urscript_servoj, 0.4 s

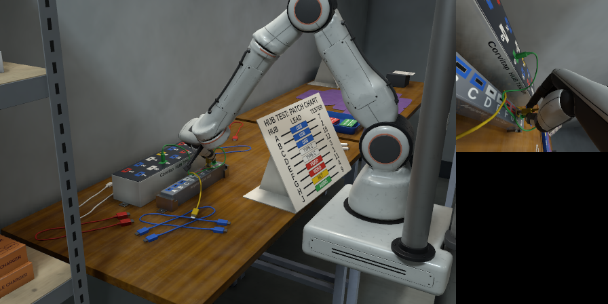R joints -12 27 120 -119 62 85, 651 -97 970, 6 -68 -73, 94 -21 28, 1, tips 14 47 176, 24 74 178, 9 64 89, -14 61 79, -31 59 73. Torso joints 578. Base. Camera -219 1150 1560, 50 -79 -36, -84 -54 1
servoj([-0.2016, 0.4785, 2.0968, -2.0816, 1.0824, 1.4786])
rq_move(253)
set_thumb([0.014, 0.047, 0.176])
set_index([0.024, 0.074, 0.178])
set_middle([0.009, 0.064, 0.089])
set_ring([-0.014, 0.061, 0.079])
set_little([-0.031, 0.059, 0.073])
set_torso([0.578])
set_base([0.000, 0.000, 0.0000])

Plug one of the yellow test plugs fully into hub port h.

servoj([-0.1999, 0.4921, 2.0980, -2.0898, 1.0815, 1.4934])
rq_move(255)
set_thumb([0.021, 0.065, 0.171])
set_index([0.026, 0.058, 0.171])
set_little([-0.030, 0.058, 0.073])
